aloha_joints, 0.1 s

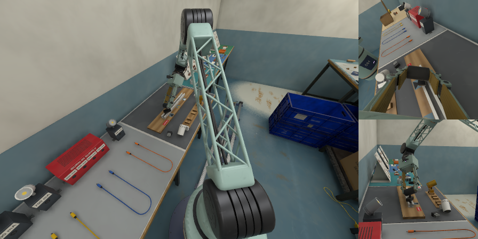R joints 24 56 77 25 87 -118, 770 -169 110, -36 62 -70, 90 4 -42, 71. Torso joints 66. Base. Head -32 45. Camera 49 167 716, 60 -38 -70, -53 -85 0
[0.414, 0.982, 1.340, 0.436, 1.512, -2.056, 0.40, 0.066, 0.000, 0.000, 0.000, -0.560, 0.782]

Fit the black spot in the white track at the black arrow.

[0.376, 1.011, 1.270, 0.352, 1.583, -2.127, 0.35, 0.066, 0.000, 0.000, 0.000, -0.558, 0.782]
